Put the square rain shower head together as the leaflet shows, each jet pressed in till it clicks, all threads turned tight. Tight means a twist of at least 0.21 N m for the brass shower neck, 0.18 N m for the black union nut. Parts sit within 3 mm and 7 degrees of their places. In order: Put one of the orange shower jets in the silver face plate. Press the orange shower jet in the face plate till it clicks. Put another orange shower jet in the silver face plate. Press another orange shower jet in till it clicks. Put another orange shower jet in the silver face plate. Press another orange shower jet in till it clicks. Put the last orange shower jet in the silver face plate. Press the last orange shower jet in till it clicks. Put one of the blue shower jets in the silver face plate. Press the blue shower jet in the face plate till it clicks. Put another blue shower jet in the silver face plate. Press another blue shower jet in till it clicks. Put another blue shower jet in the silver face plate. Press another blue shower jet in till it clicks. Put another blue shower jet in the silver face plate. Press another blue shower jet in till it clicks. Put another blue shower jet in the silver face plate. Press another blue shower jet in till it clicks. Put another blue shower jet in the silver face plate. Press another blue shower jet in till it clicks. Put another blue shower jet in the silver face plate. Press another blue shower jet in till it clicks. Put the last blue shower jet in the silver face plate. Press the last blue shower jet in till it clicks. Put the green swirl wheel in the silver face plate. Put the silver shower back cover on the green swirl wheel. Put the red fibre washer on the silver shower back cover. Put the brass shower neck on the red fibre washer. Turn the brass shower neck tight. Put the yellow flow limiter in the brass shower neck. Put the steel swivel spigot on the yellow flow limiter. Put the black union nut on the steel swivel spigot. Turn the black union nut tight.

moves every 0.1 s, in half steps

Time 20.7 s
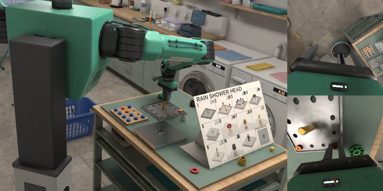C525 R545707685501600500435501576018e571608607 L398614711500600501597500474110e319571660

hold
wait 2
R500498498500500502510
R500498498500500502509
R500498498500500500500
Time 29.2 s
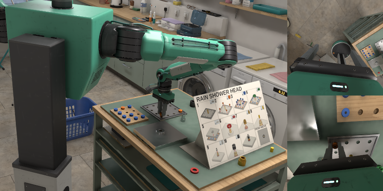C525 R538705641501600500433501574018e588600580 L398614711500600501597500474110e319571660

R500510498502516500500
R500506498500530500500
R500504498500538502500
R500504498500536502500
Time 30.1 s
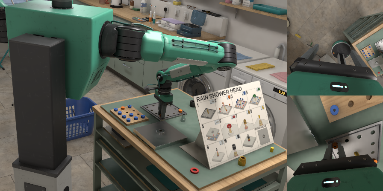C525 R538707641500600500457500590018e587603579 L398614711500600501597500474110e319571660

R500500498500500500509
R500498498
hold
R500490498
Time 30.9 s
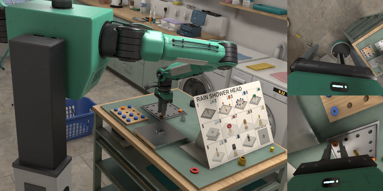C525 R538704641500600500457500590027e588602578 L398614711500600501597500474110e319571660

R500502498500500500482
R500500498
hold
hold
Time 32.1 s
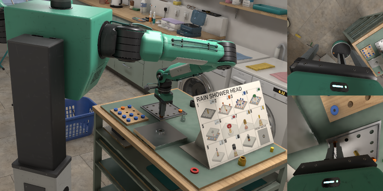C525 R538706641501600500457500590009e587602580 L397614710500600501597500474110e320571660

hold
R500504498
R496478499
R474456504
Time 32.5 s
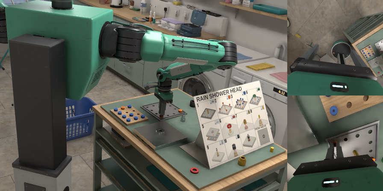C525 R537703642500600500457501590009e588601579 L398614712500600500597500474110e320572660

R448446508
R421462514500498500500
R402484520500498500522
R393498524500498500500e454514588
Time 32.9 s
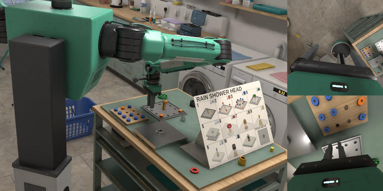C525 R520697645500600500456500590029e584601588 L397614710500600501597500474110e319571660

R393500526
R395498526500498500500
R396498521
R400500521
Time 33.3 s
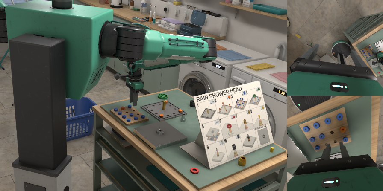C525 R498697651500600499455501589031e573605605 L398614711500600501597500474110e319571660

R412508518502498500500
R441522513
R475530506
R496522501e490508509
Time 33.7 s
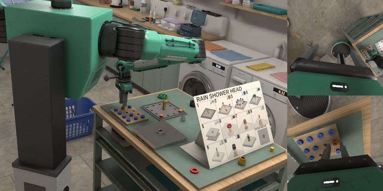C525 R487702654501600500454500589031e563610614 L397614711500600501597500474110e319571660

hold
hold
hold
hold
hold
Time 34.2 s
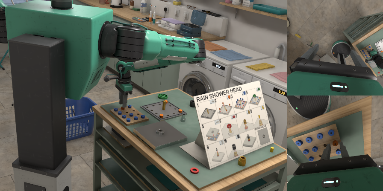C525 R487702654500600500454500589031e563610615 L397614711500600501597500474110e319571660

hold
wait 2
R502514498
R502526498
R500522498
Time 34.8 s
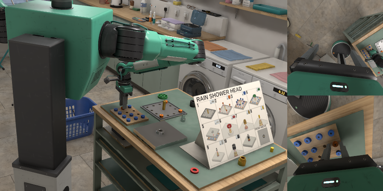C525 R487705654501600500454500589031e562611615 L397614711500600501597500474110e319571660

R500510498
hold
hold
R502498498500500500469
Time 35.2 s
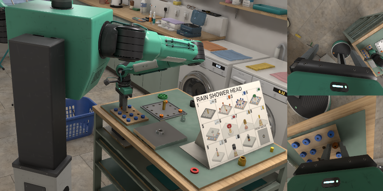C525 R487707654501600500454500589031e562612615 L397614711500600501597500474110e319571660

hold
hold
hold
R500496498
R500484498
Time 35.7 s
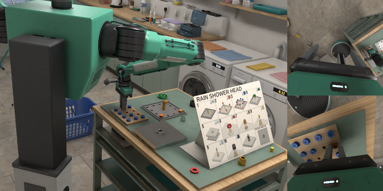C525 R487706654501600500454500589018e562612615 L397614711500600501597500474110e319571660

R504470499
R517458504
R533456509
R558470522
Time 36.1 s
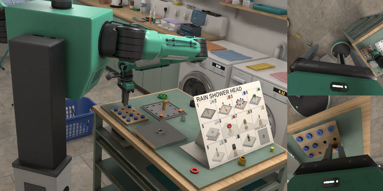C525 R491699656501600500454500589018e565608613 L397614711500600501597500474110e319571660

R581490531
R594502536
R594504536
R585510532
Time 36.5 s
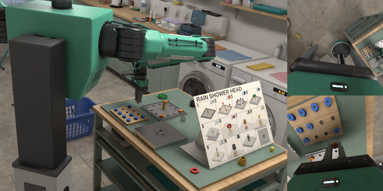C525 R509698663500600500454500589018e572605606 L398614711500600501597500474110e319571660

R572516527
R547524516e503502495
R522528507
R504520501
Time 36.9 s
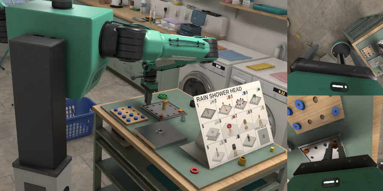C525 R520703667500600500454500589018e574605604 L398614711500600501597500474110e319571660

hold
hold
hold
hold
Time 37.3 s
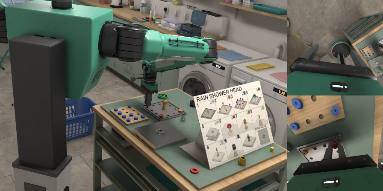C525 R520704667501600500454500589018e573606604 L397614711500600501597500474110e319571660

R500504498
R500508498500502500500
R499508496500516500500
R501506496500530500500
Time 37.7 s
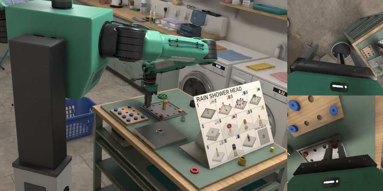C525 R520706667501600500458500591018e573607604 L397614711500600501597500474110e319571660

R502504498500538500500
R500504498500538500500
R500502498500524500500
hold
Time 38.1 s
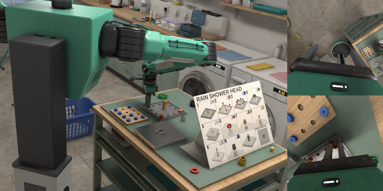C525 R520707667501600499481501598018e573609604 L397614711500600501597500474110e319571660

hold
R500498498500500500510
R500498498500500500509
hold
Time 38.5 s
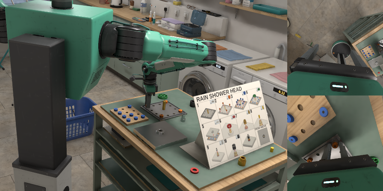C525 R520707667500600499481501598027e573609604 L398614711500600501597500474110e319571660

hold
R500496498
R500484498
R502476498
hold
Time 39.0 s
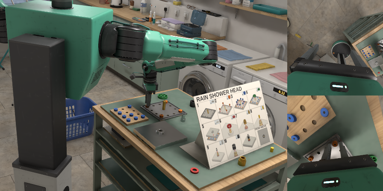C525 R520704667500600499481501598027e573607604 L397614711500600501597500474110e319571660

hold
R500500498
R500500498500500500482
hold
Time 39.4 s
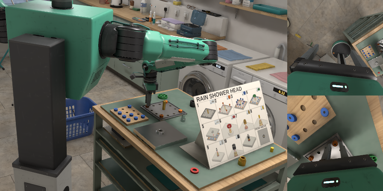C525 R520704667500600499481501598017e574607604 L397614711500600501597500474110e319571660

hold
hold
R500504498
R500514498
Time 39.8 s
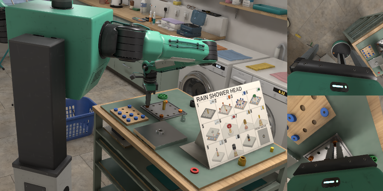C525 R520705667500600499481501598009e573607604 L397614711500600501597500474110e319571660

R499520496
R499524496
R499526496
hold
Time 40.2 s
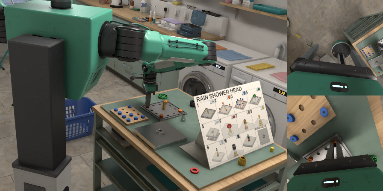C525 R520706667501600500482500598009e573608604 L397614710500600501597500474110e319571660

hold
hold
hold
R501502496
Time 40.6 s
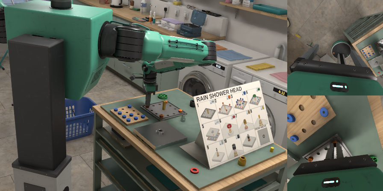C525 R520706667501600500481501598009e573608604 L397614710500600501597500474110e320571660

R501478494
R497456478
R492444457502498502500
R488462429e525478468
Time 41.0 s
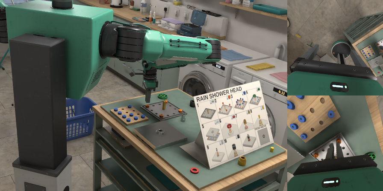C525 R519698662500600500481500598009e576605600 L397614711500600501597500474110e319571660

R486484411500498500522e523488466
R485496405e524494462
R483500407
R485508415500498500500
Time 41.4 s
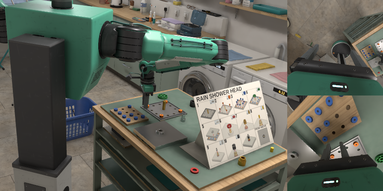C525 R515697642500600500480500598031e582603592 L398614711500600501597500474110e319571660

R488516427
R491522453
R497526478
R499518494
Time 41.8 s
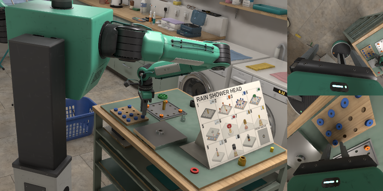C525 R514702634500600500479500598031e584606587 L398614711500600501597500474110e319571660

hold
hold
hold
hold
hold
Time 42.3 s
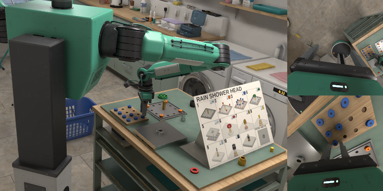C525 R514702634500600500479500598031e583606587 L398614711500600501597500474110e319571660

R500514498
R500528498
R500524498
R500510498
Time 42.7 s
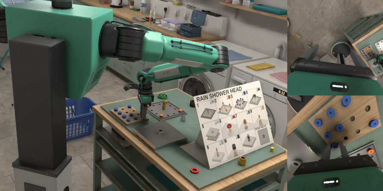C525 R514706634500600500479500598031e583608588 L398614711500600501597500474110e319571660

R500502498
hold
hold
R500498498500500500469
hold
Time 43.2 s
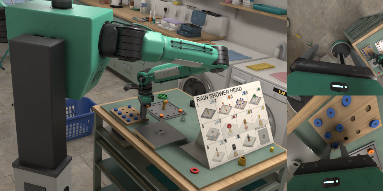C525 R514707634500600500479500598027e582609588 L398614711500600501597500474110e319571660

hold
hold
R500496498
R500484498
R502470500
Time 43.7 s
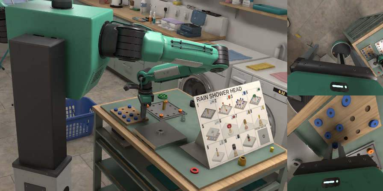C525 R514706634500600500479500598018e583608588 L398614711500600501597500474110e319571660

R511458504
R527454510e513466487
R555470526
R578490538
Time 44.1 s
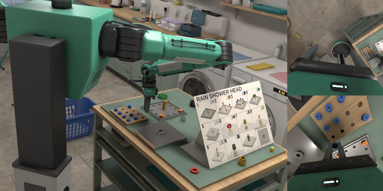C525 R520698637500600500479500598018e585602585 L397614711500600501597500474110e319571660

R590502545
R593502549
R591500549
R588500552
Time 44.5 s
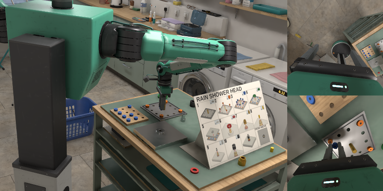C525 R537698646500600499479500598018e587600580 L398614711500600501597500474110e319571660

R580500562
R567502571e486500536
R554506576e477506552
R541512571e474512555
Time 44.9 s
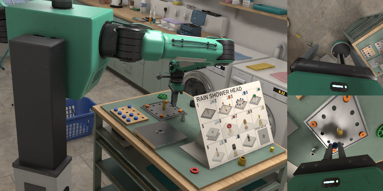C525 R555699662500600499479501598018e585600586 L398614711500600501597500474110e319571660

R522522542
R507530513
R500520498
hold
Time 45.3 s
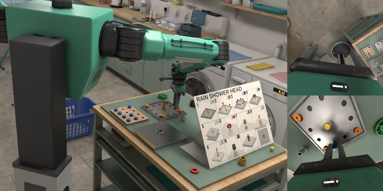C525 R558704668500600500479500598018e583603590 L398614711500600501597500474110e319571660

hold
hold
hold
hold
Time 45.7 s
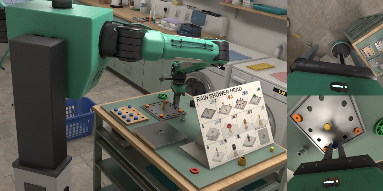C525 R558704668500600500479500598018e582603590 L398614711500600501597500474110e319571660

R497498497
hold
hold
hold
R500504498
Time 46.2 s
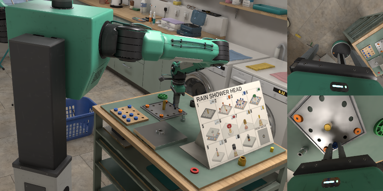C525 R557704668500600500479500598018e582603590 L398614711500600501597500474110e319571660

R500508498500502500500
R498508498500514500500
R498506498500530500500
R500504498500538500500
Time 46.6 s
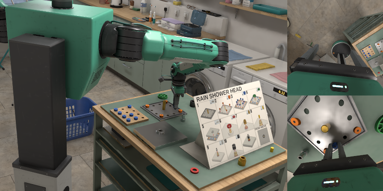C525 R557706668500600500486500599018e582604591 L398614711500600501597500474110e319571660

R500506498500536500500
R500504498500524500500
hold
hold
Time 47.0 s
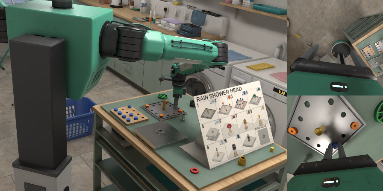C525 R557707668500600499507501600018e582605591 L398614711500600501597500474110e319571660

hold
hold
R500498498500500500510
R500500498500500500509
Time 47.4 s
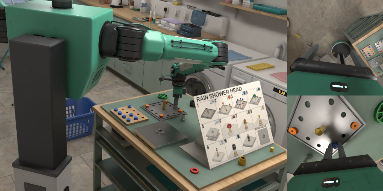C525 R557707668500600499507501600026e582605591 L398614711500600501597500474110e319571660

hold
hold
R500494498
R500484498
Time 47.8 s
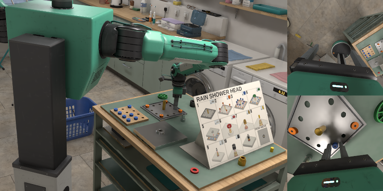C525 R557707668500600499507501600027e582605591 L398614711500600501597500474110e319571660

R500474498
hold
R498496498
hold
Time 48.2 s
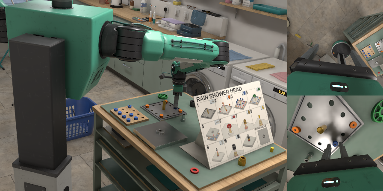C525 R557704668500600499507501600027e583604590 L398614711500600501597500474110e319571660

R500500498500500500482
hold
hold
hold
